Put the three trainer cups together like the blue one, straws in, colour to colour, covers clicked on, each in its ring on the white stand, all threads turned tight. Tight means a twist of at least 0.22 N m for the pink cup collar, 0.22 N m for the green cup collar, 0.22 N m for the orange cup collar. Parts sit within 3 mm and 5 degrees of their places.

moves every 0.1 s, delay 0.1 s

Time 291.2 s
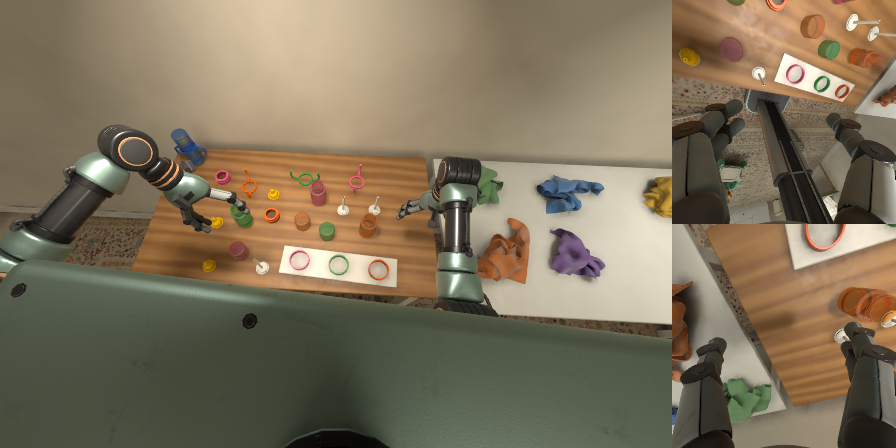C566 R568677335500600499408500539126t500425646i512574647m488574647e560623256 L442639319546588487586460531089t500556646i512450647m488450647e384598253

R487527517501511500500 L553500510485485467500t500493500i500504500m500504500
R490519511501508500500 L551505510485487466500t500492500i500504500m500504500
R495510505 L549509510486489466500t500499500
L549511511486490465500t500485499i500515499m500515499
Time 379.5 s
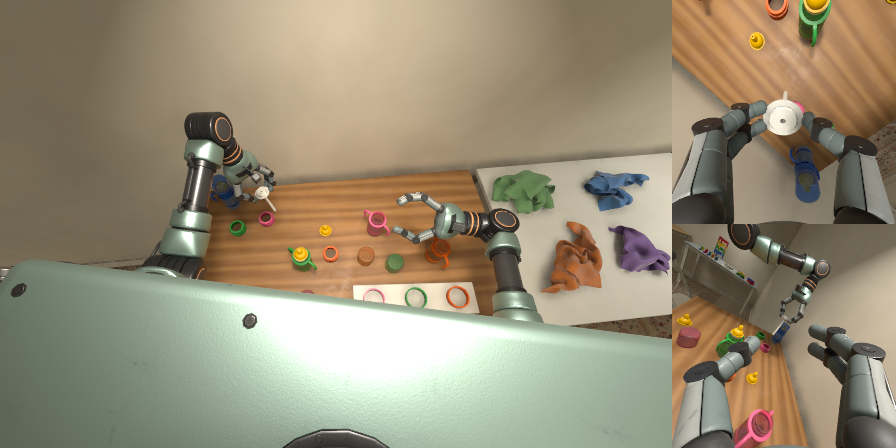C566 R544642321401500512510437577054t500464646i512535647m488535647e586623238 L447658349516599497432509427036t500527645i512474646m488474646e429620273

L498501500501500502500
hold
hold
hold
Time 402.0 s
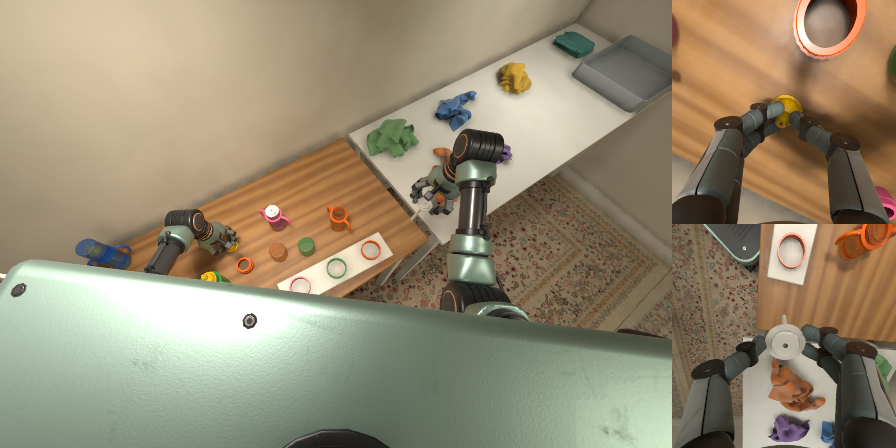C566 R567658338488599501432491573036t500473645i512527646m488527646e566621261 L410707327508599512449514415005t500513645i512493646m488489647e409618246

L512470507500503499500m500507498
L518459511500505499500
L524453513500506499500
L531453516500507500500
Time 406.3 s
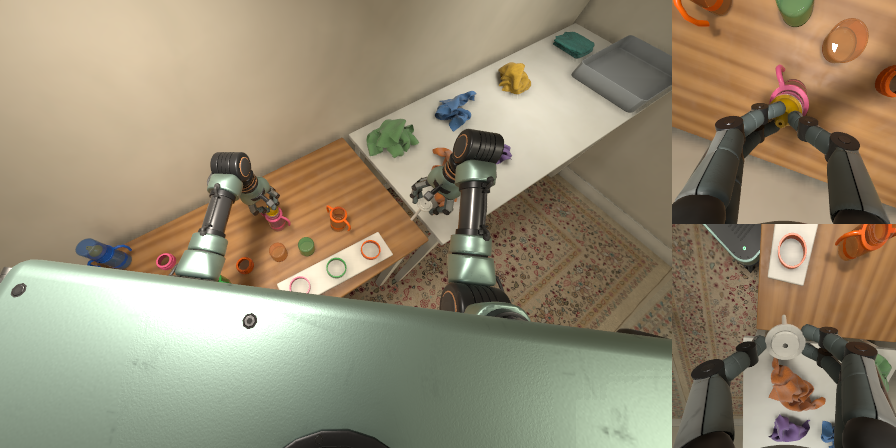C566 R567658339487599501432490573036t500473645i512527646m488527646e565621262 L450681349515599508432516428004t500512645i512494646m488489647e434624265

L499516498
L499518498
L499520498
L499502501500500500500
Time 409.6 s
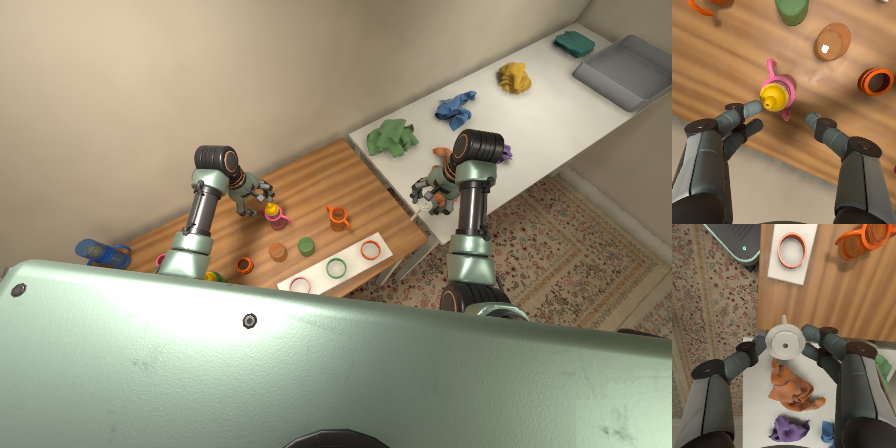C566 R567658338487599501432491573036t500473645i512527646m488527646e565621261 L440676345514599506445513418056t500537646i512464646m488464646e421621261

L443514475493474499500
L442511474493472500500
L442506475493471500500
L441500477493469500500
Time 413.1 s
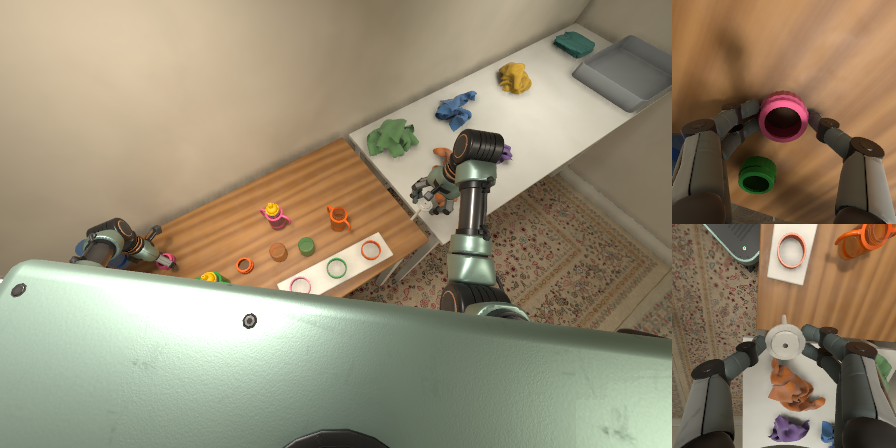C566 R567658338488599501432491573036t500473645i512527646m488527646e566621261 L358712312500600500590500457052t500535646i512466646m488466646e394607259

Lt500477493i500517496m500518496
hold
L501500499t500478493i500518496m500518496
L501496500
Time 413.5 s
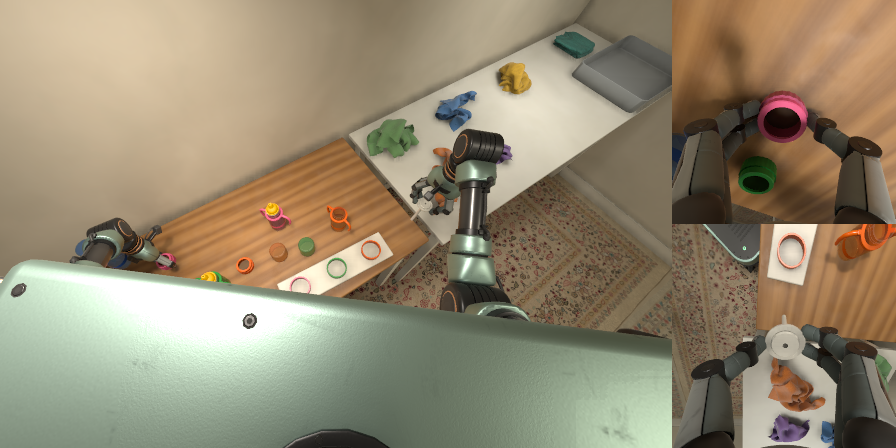C566 R567658338488599501432491573036t500473645i512527646m488527646e566621261 L358712312500600500591500457047t500532645i512468646m488467646e394607259

L501491501500499500500
L505482506501496499500
L510474512501492498500
L517464518500487497500
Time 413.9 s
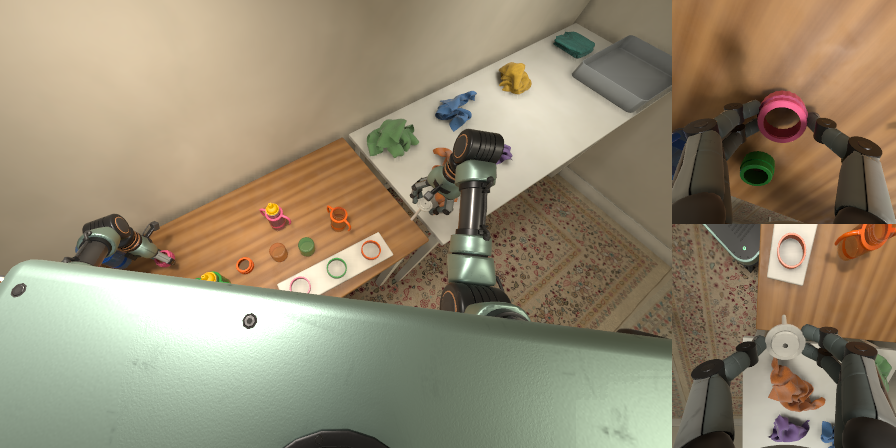C566 R567658338488599501432491573036t500473645i512527646m488527646e566621261 L360704315501600501593499463047t500532645i512468646m488467646e391604255

L523458522500483496500
L529455522499482496500
L533453519498481497500
L538452513496480497500
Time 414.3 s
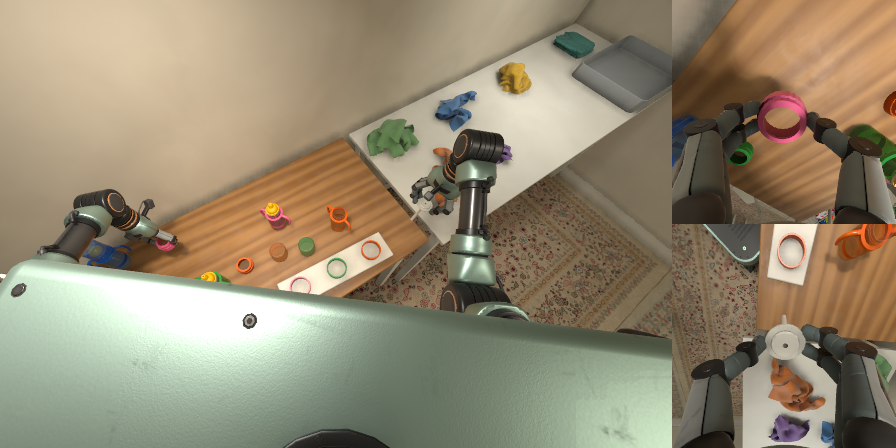C566 R567658338488599501432491573036t500473645i512527646m488527646e566621261 L371686324505600500599495488047t500532645i512468646m488467646e384598252

L540453508495480498500
L543460504495480499500
L546468504495480500500
L551478508495479501500
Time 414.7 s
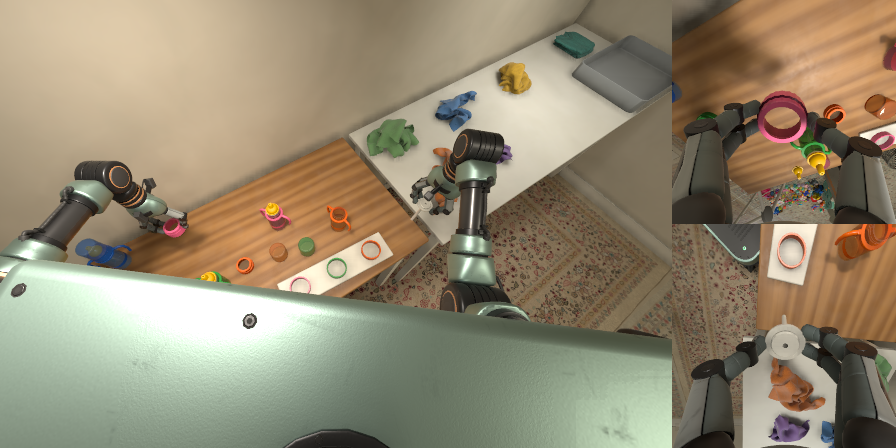C566 R567658338488599501432491573036t500473645i512527646m488527646e566621261 L387670327507600496599494514047t500532645i512468646m488467646e381594252

L553487512497478502500
L556495518498476503500
L556501522500475503500
L558506524501474503500
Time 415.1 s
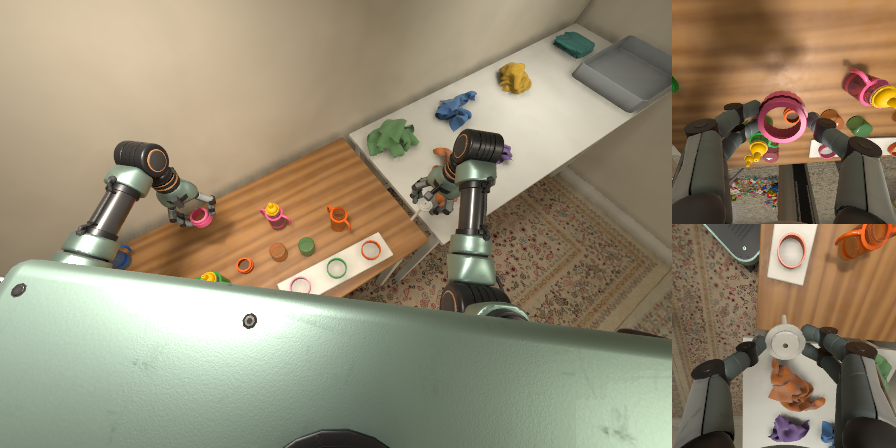C566 R567658338488599501432491573036t500473645i512527646m488527646e566621261 L409665333505600494589498545047t500532645i512468646m488467646e393606256

L556509524502473503500
L555512523502472503500
L555513522502472503500
L550511518502476503500
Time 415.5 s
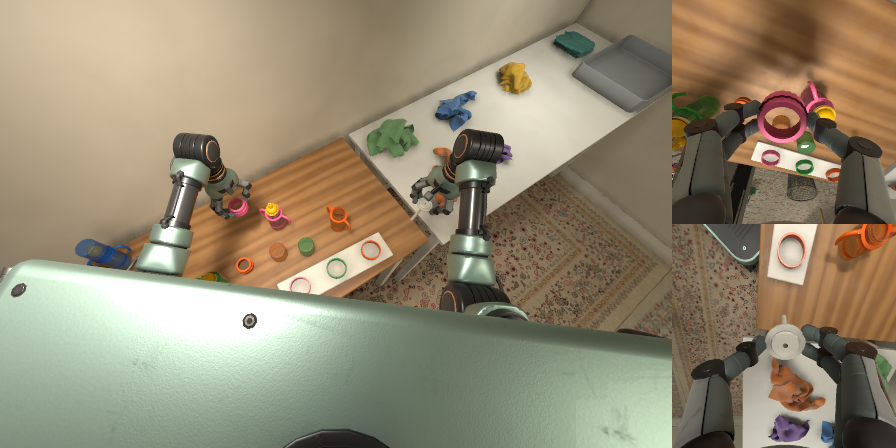C566 R567658338488599501432491573036t500473645i512527646m488527646e565621261 L435669345503600498560500580047t500532645i512468646m488467646e426621267

L544508514502481503500
L532504509502487502500
L521502505501492501500
L510501501501496500500
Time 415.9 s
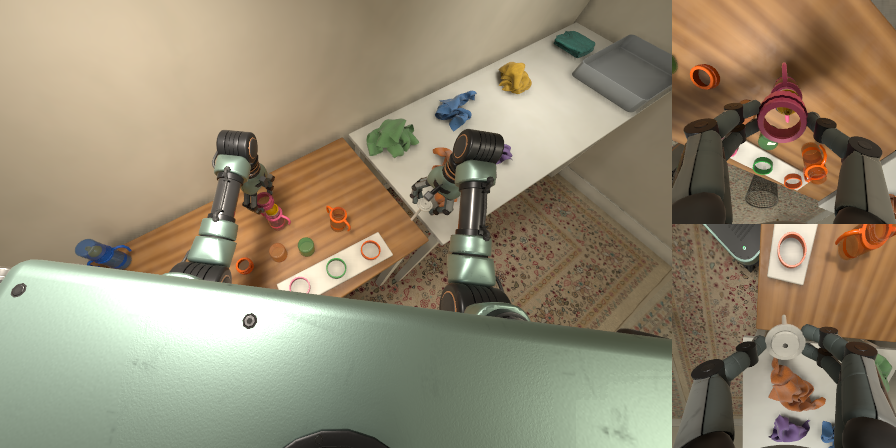C566 R567658338487599501432491573036t500473645i512527646m488527646e565621260 L449671350500600500542500591047t500532645i512468646m488467646e441622271

hold
L499501499
Ri500490498m500490497 L499501499500500500500
hold
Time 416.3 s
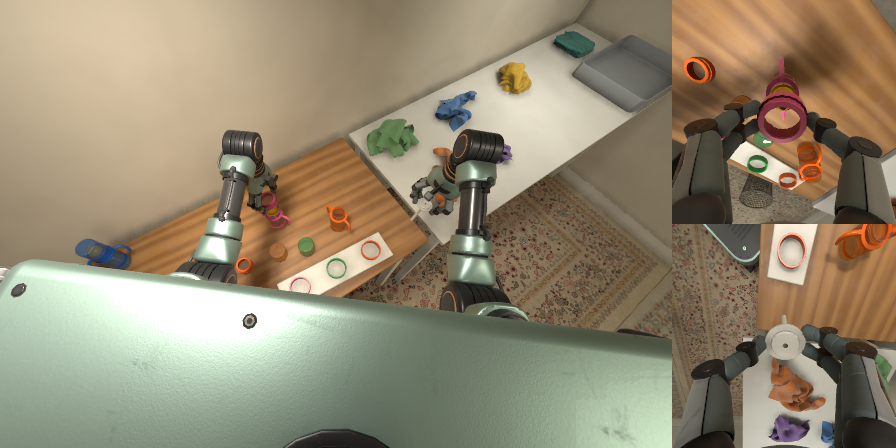C566 R567658338488599501432491573036t500473645i512527646m488527646e565621261 L450672350500600500540500591047t500532645i512468646m488467646e442622271

L499504500498500500500
L498509501495500501500
L498516504489500502500
L499522506484500502500
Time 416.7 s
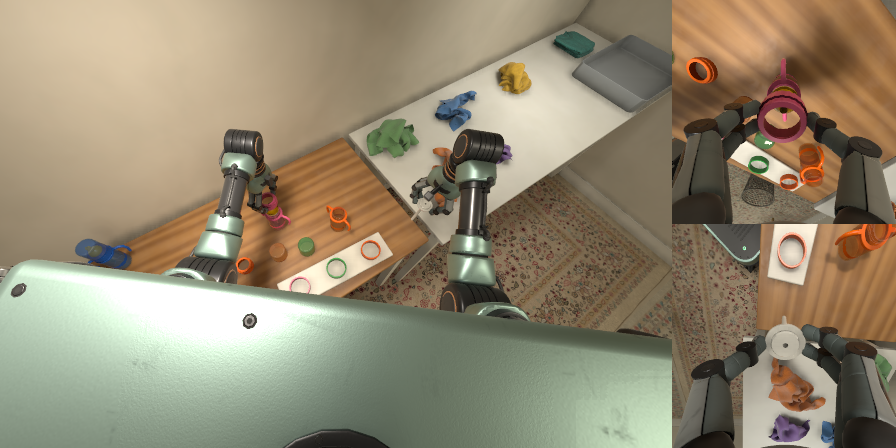C566 R567658338488599501432491573036t500473645i512527647m488527646e565621261 L450675351498600492540508591047t500532645i512468646m488467646e443620277

L500520506484500502500
L501516504486500502500
L501509501492500501500
hold
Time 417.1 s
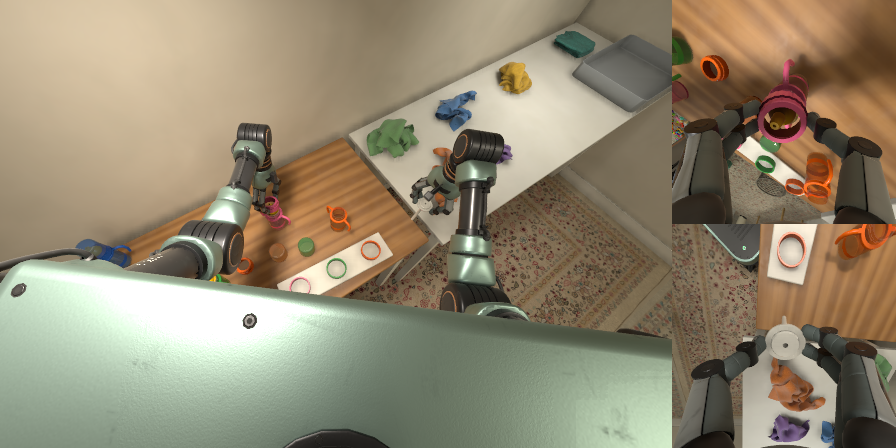C566 R567658338488599501432491573036t500473645i512527647m488527646e565621260 L450682352496596472540527588047t500532645i512468646m488467646e446612289

hold
hold
hold
hold
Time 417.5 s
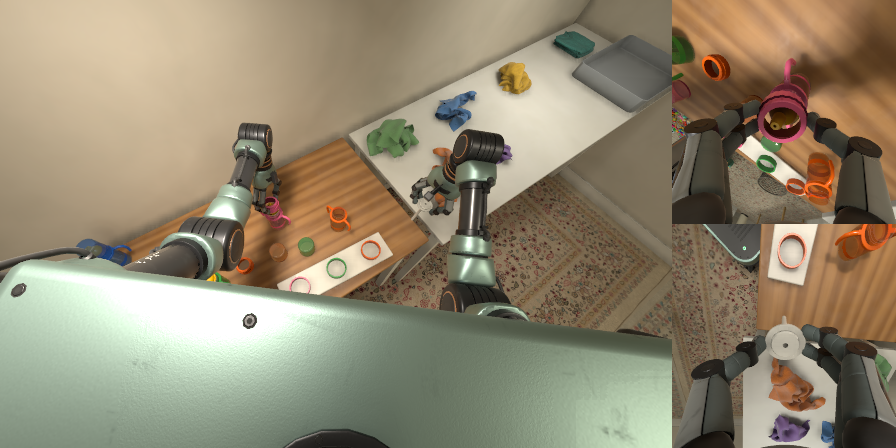C566 R567658338488599501432491573036t500473645i512527647m488527646e565621261 L450682352496596473540526588047t500532645i512468646m488467646e446613290

L500501500
hold
hold
hold
hold
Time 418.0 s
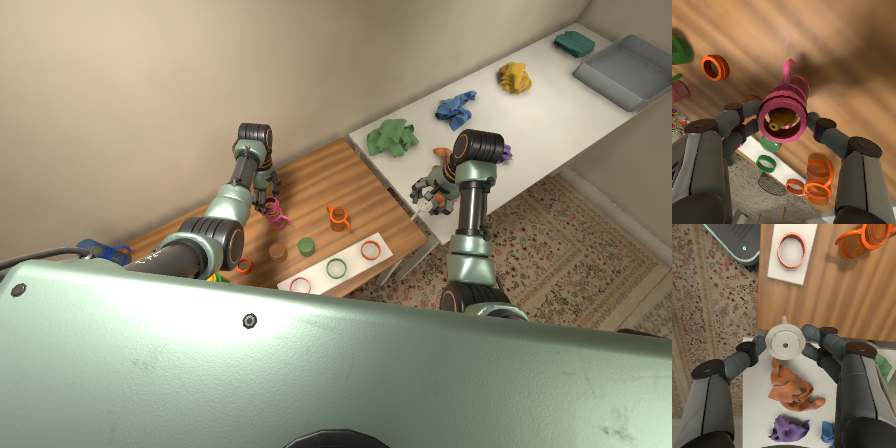C566 R567658338488599501432491573036t500473645i512527647m488527646e565621260 L450682352496596473540526588047t500532645i512468646m488467646e446613290

hold
L501502498
L501505498
L500506498
L500505499
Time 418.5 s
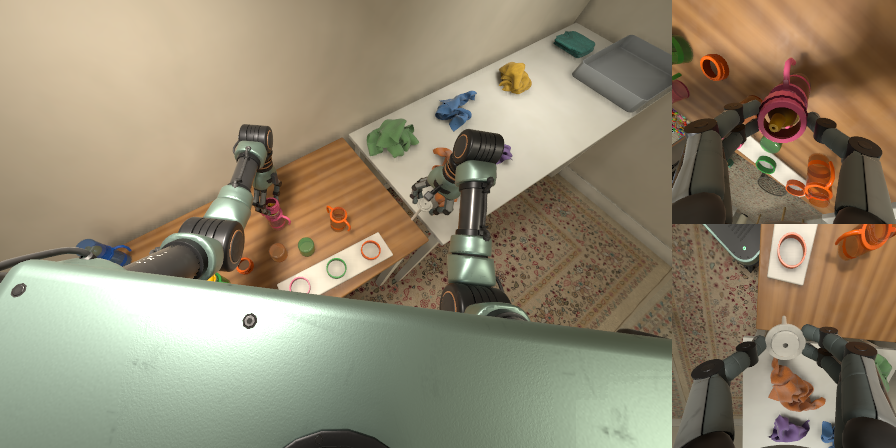C566 R567658338488599501432491573036t500473645i512527647m488527646e565621260 L450683352496596473540527588047t500532645i512468646m488467646e446613289

L500504498
L500503496
L499502495503500500500
L499502495508500499500
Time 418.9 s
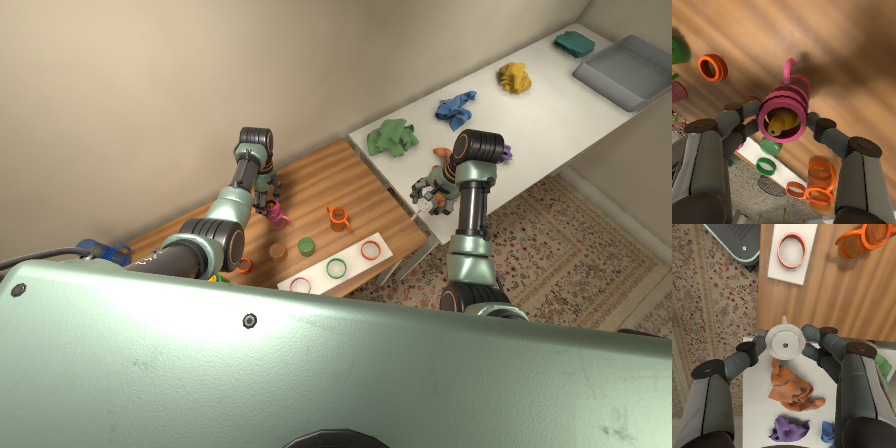C566 R567658338488599501432491573036t500473645i512527647m488527646e565621260 L450684351496596473540526588047t500532645i512468646m488467646e446613289

L499502495511500499500
L500503496509500499500
L500503498507500499500
L500504499506500499500
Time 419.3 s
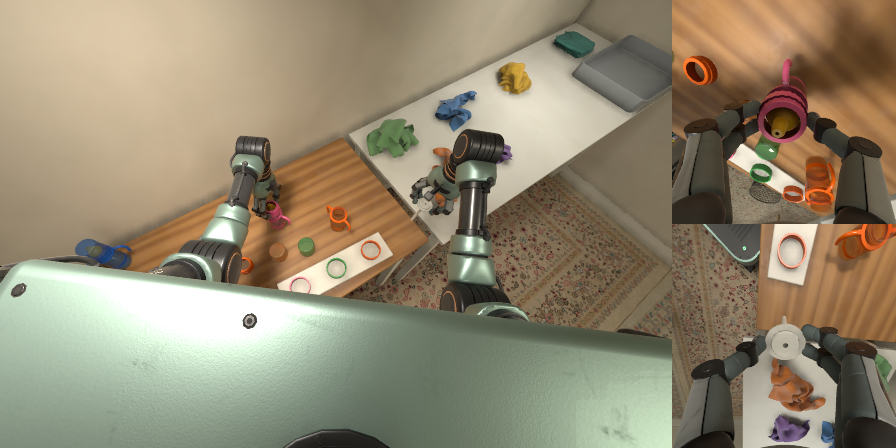C566 R567658338488599501432491573036t500473645i512527647m488527646e565621261 L450685351498599487540513591047t500532645i512468646m488467646e444619279

L500505499506500499500
L500505498507500499500
L500505497508500499500
hold
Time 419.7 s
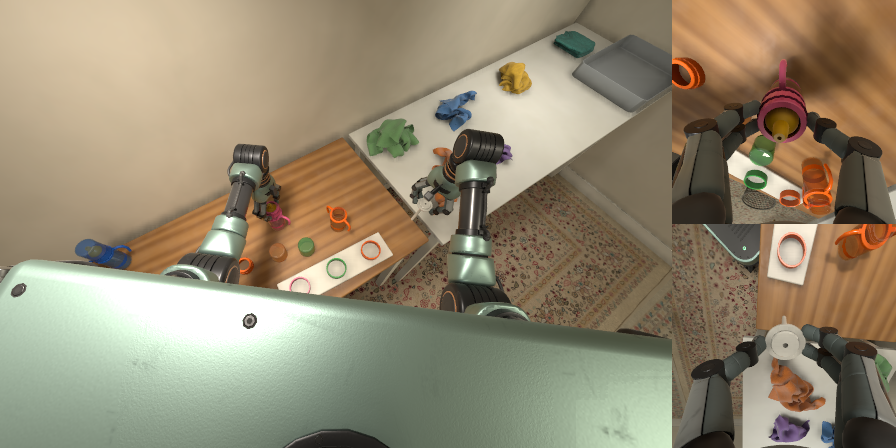C566 R567658338487599501432491573036t500473645i512527647m488527646e565621260 L450687350499600495540505591047t500532645i512468646m488467646e443621274

L500501499502500500500
hold
hold
L500505499t500479495m500519496
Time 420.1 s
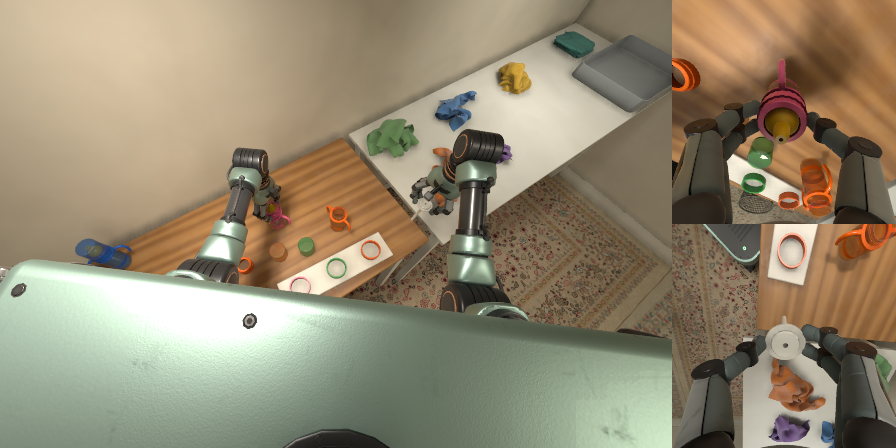C566 R567658338488599501432491573036t500473645i512527647m488527646e565621261 L450687350499600499540502591047t500532645i512468646m488467646e443622272

L500507498500504500500
L500506497500523500500
L500507497500545500500
L500507497500556500500
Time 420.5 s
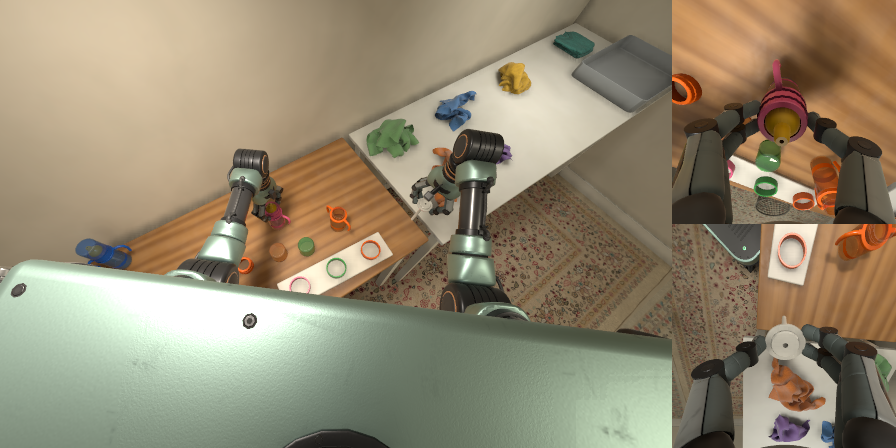C566 R567658338487599501432490573036t500473645i512527647m488527646e565621261 L450688351499600499559501580047t500532645i512468646m488468646e443622273

L501507497499558500500
L501507497499559500500
L500507497499558500500
L500507496500558500500
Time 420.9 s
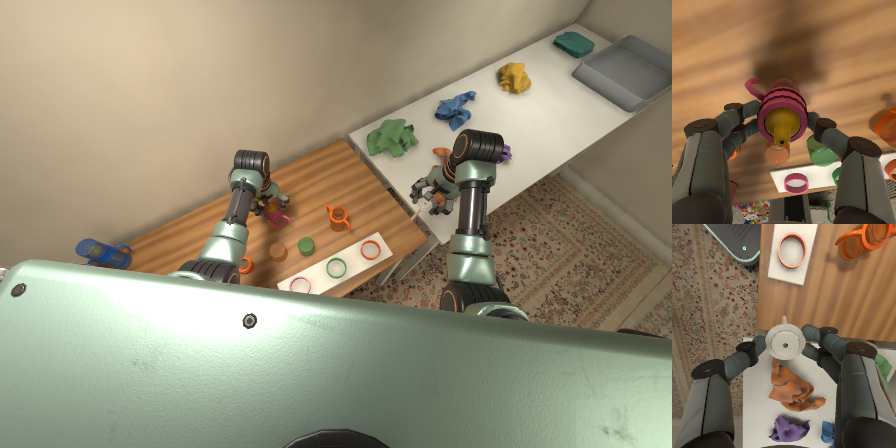C566 R567658339487599501432490573036t500473645i512527647m488527646e565621261 L450688351498600500600502500047t500532645i512468646m488468646e443622272

L500507496500559500500
L500507496499558500500
L499507496499559500500
L499507496499558500500
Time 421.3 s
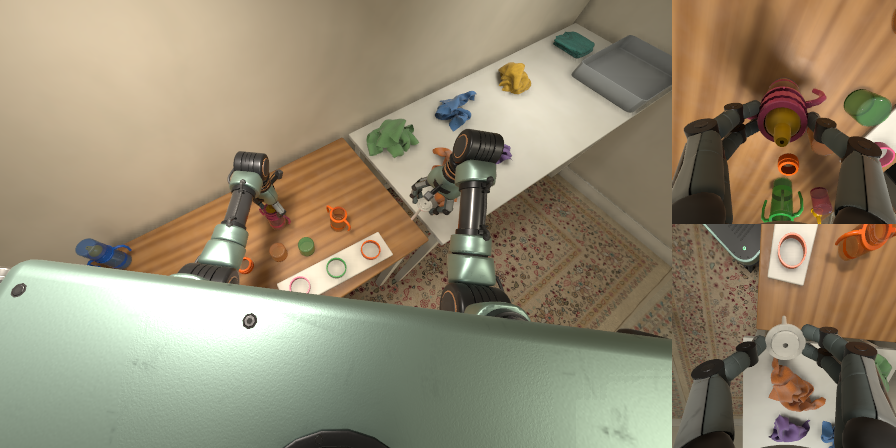C566 R567658339487599501432490573036t500473645i512527647m488527646e565621261 L450688350499600501573502432047t500532645i512468646m488468646e443623271

L499507496500558500500
L499507496500558500500
L499507497499559500500
L499507497499559500500
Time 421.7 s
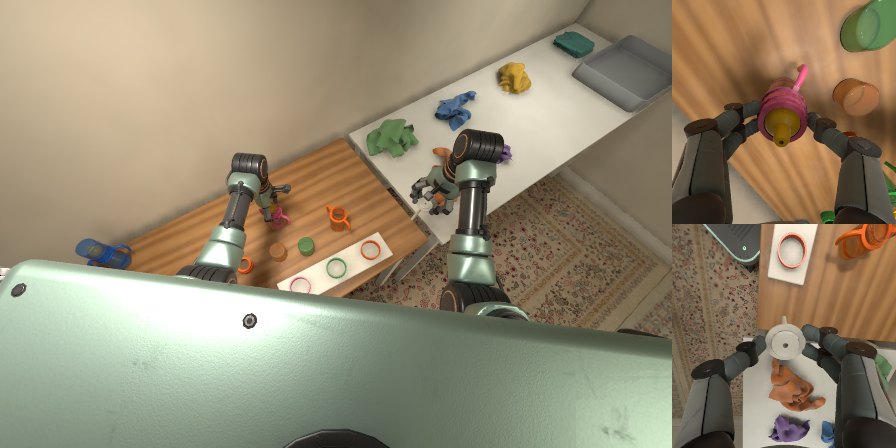C566 R567658339487599501432490573036t500473645i512527647m488527646e565621261 L450689350500600502487502401047t500532645i512468646m488468646e442623270

L499507497499558500500
L499507498500558500500
L499507498500558500500
L499507498499558500500
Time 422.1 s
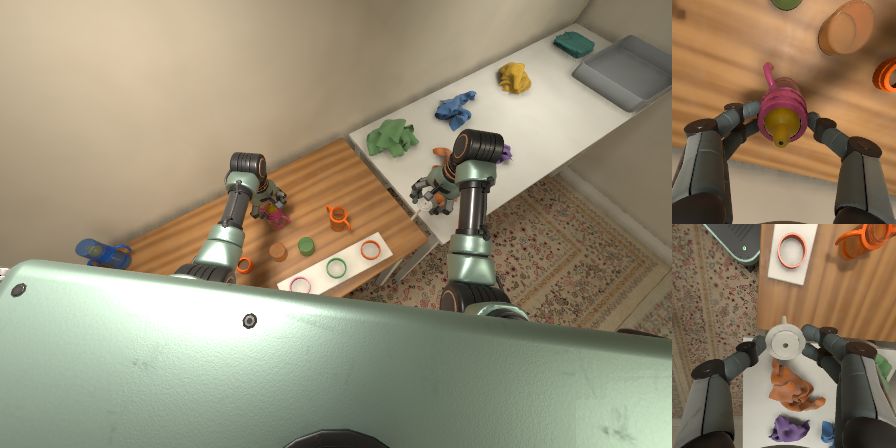C566 R567658339487599501432490573036t500473645i512527647m488527646e565621261 L449689350501600502418502443047t500532645i512468646m488468646e441623270

L499507498499559500500
L499507498500560500500
L499507498500560500500
L499507498499559500500
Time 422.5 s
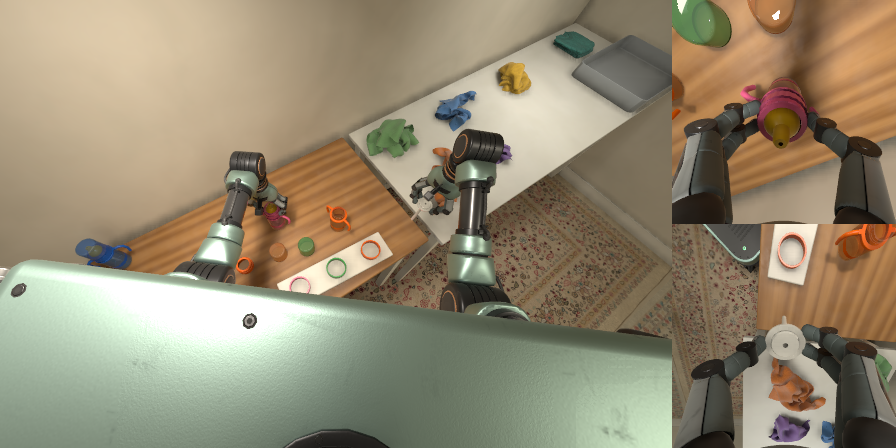C566 R567658339487599501432490573036t500473645i512527647m488527646e565621261 L449689350502600500403502525047t500532645i512468646m488468646e441622271

L499507498499558501500
L500507498500559501500
L500507498500557500500
L500507498499557500500
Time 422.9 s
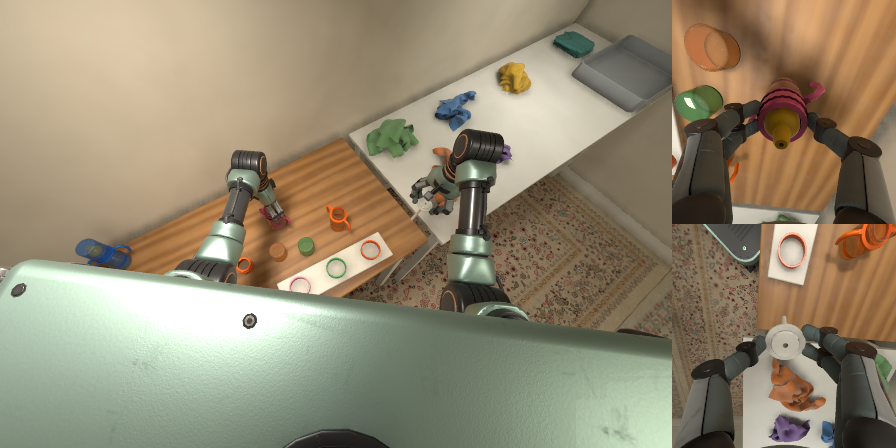C566 R567658339487599501432490573036t500473645i512527647m488527646e565621261 L449689351501600500445501583047t500532645i512468646m488468646e442622272

L500507498499541500500
L499507498499519500500
hold
L499507497
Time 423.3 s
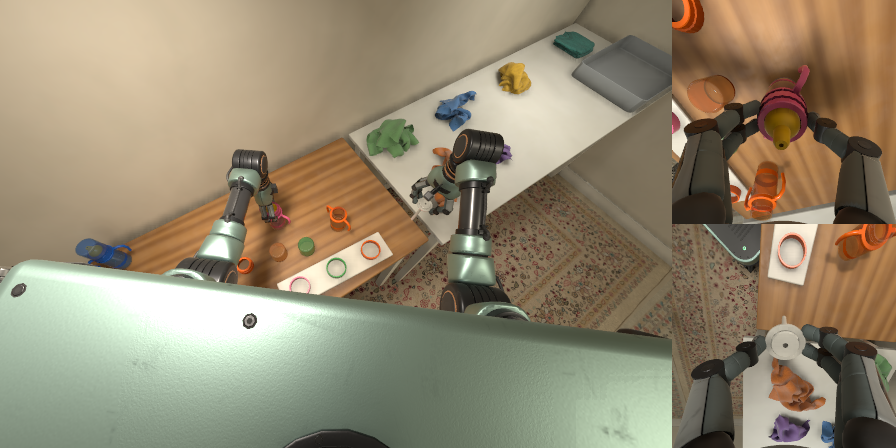C566 R567658339487599501432490573036t500473645i512527647m488527646e565621261 L449689351500600499489501599047t500532645i512468646m488468646e442622273

Lt500481495i500516496m500517496
L499504498t500491499i500507499m500508499
L499501499t500501500i500499500m500499500
L499500499t500502500i500498500m500498500
Lt500503500i500497500m500497500
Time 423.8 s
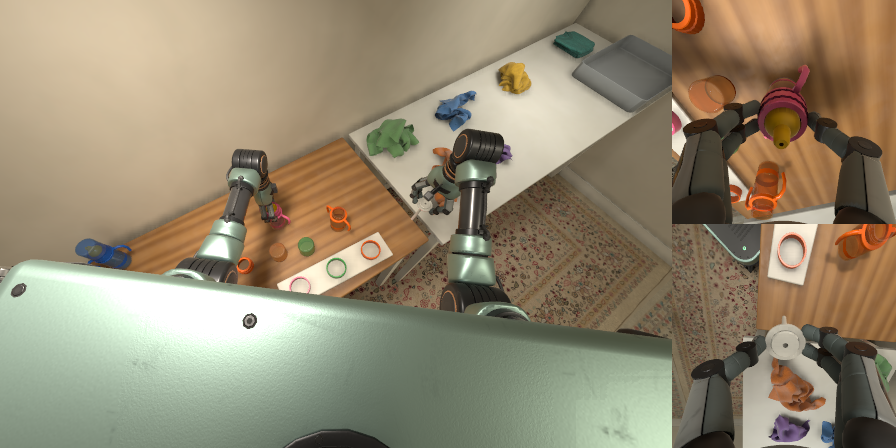C566 R567658338488599501432491573036t500473645i512527647m488527646e565621261 L449689351500600498489502599051t500534645i512466646m488466646e442622273

Lt500503500i500497500m500497500
L500500498500498500500t500509500i500491500m500491500
L500500498501483501500
L500500499502462501500i500494500m500494500
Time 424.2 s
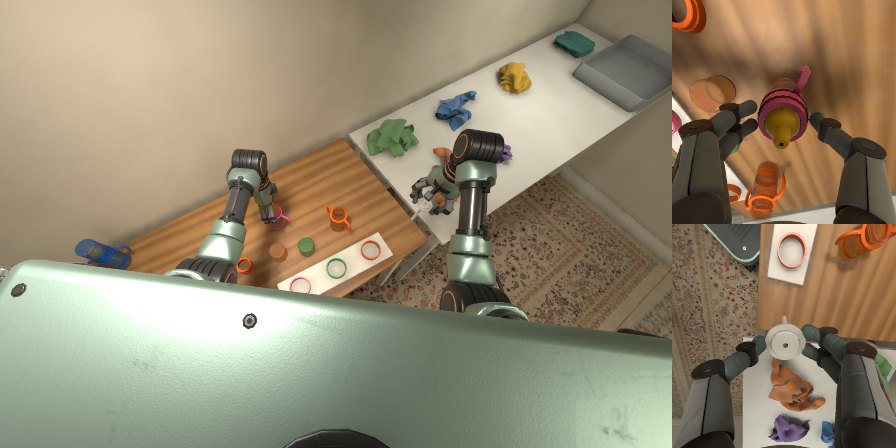C566 R567658338488599501432491573036t500473645i512527647m488527646e565621261 L449689350500600498479502598065t500541646i512459646m488459647e442622272

L500500499501449501500t500503500m500498500
L500500499500445500500
L500500499500444500500
L499501498500445500500
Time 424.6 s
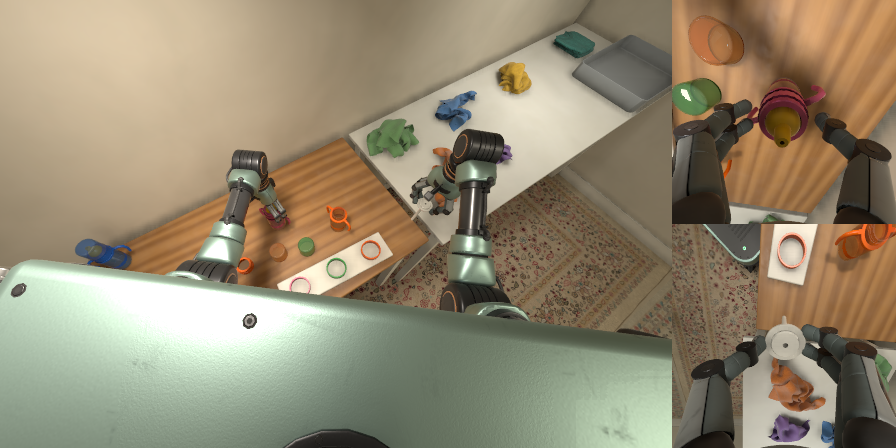C566 R567658338488599501432491573036t500473645i512527647m488527646e565621261 L449688350500600499416500555069t500544646i512457646m488457646e442622271

L499501498500444500500
L500501498500443500500
L500500499500443500500
L501501498500444500500
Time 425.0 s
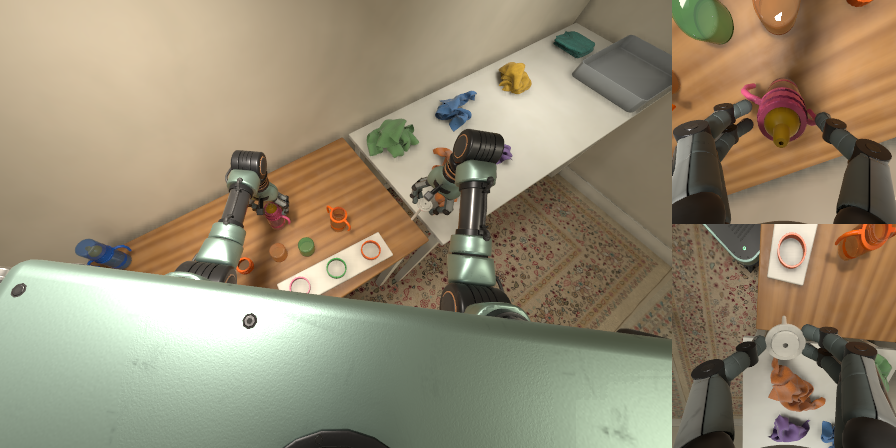C566 R567658338488599501432491573036t500473645i512527647m488527646e565621261 L449688350500600499401500487070t500544646i512457646m488457646e442622271

L500501499500444500500
L501501498500444500500
L500500499500443500500
L501500498500443500500
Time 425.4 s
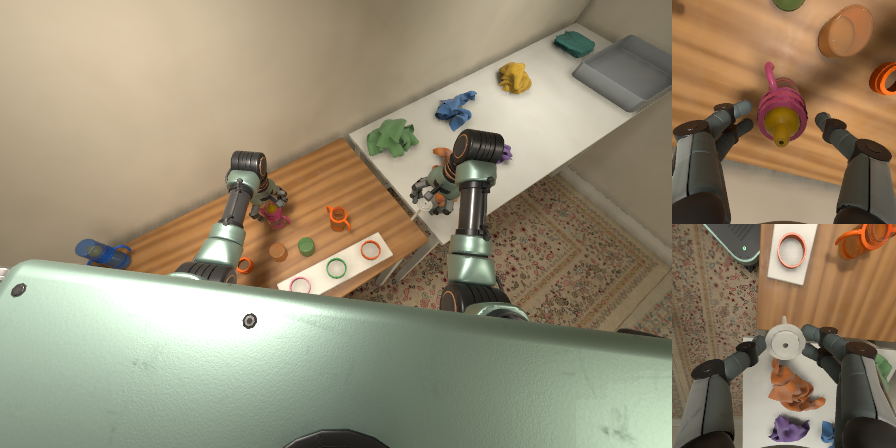C566 R567658338488599501432491573036t500473645i512527647m488527646e565621261 L449688349501600500451500413070t500544646i512457646m488457646e442622270

L501500499500444500500
L501501499500443500500
L501501499500443500500
L501501499500444500500
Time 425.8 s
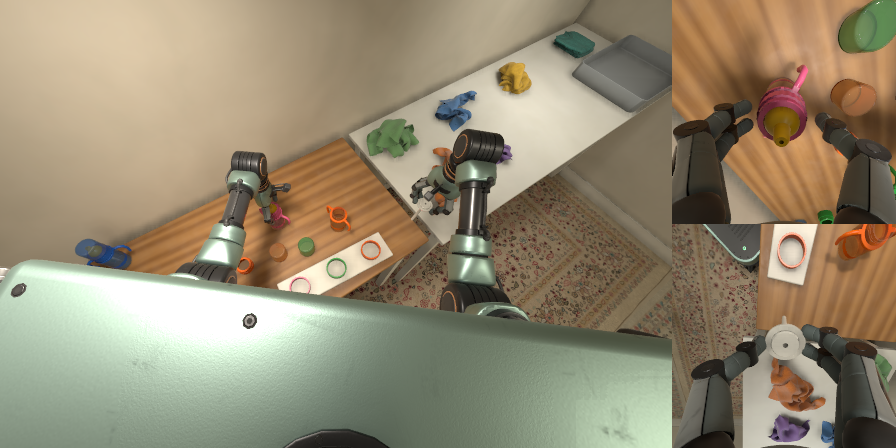C566 R567658338488599501432491573036t500473645i512527647m488527646e565621261 L450688349501600500531500405070t500544646i512457646m488457646e442623270

L500501500500444500500
L500501500500443500500
L500500500500444500500
L501500499500444500500
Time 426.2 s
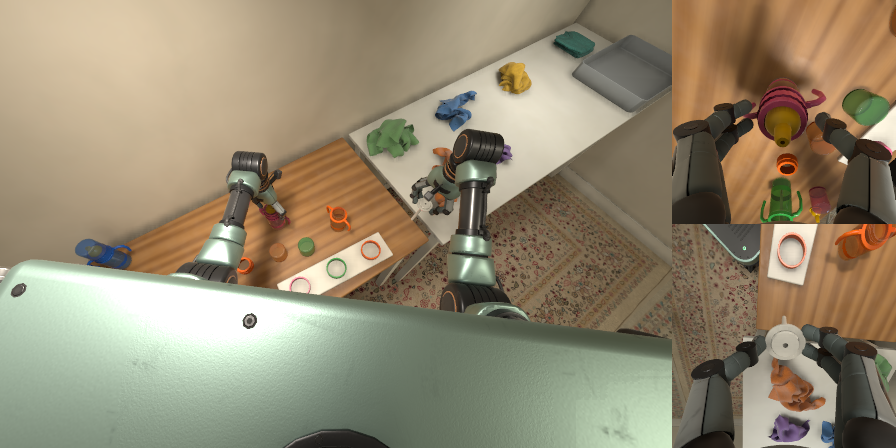C566 R567658338488599501432491573036t500473645i512527647m488527646e565621261 L450689350500600500591500458070t500544646i512457646m488457646e442622270

L501500500500443501500
L500501500500444501500
L500501500500460500500
L500501499500482500500
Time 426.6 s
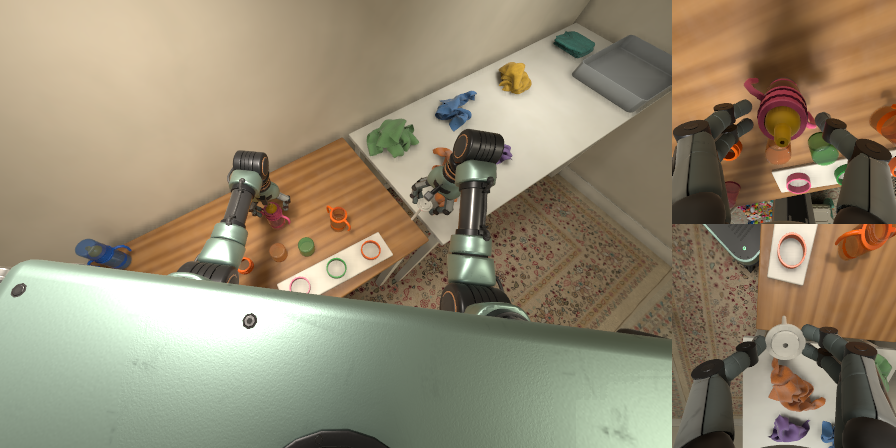C566 R567658338488599501432491573036t500473645i512527647m488527646e565621261 L450688350499600500597501525070t500544646i512457646m488457646e443622271

hold
hold
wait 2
L500500498
hold
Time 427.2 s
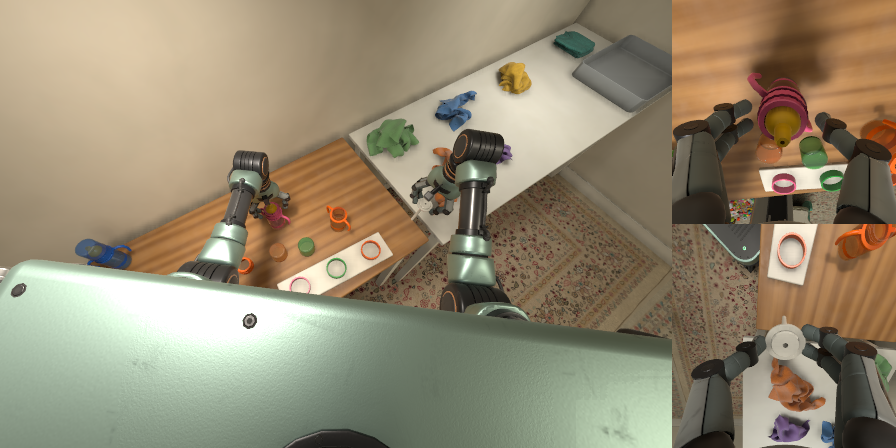C566 R567658338488599501432491573036t500473645i512527647m488527646e565621261 L450688350499600500594501533070t500544646i512457646m488457646e443622271

hold
Lt500498500i500502500m500502500
L500500499501501500500t500490500i500510500m500510500
Lt500488500i500512500m500512500
L500501499500501500500t500488500i500512500m500512500
